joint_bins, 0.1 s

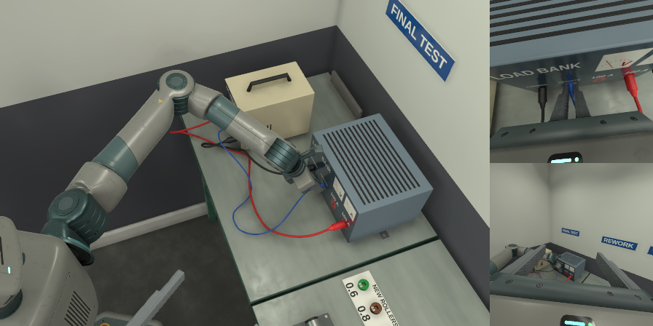R joints 86 21 -19 128 -103 79 40, 467 8 582, 40 91 -7, 91 -41 -7, 128. L joints 103 77 -112 105 -118 65 66, 626 594 57, 45 25 -86, 50 -87 0, 13. Torso joints 603. Base. Camera 559 -203 1250, -11 57 -81, 98 18 -1

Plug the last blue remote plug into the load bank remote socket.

128 128 128 128 128 128 128 255 129 128 129 128 129 129 127 47 128 128 128 128
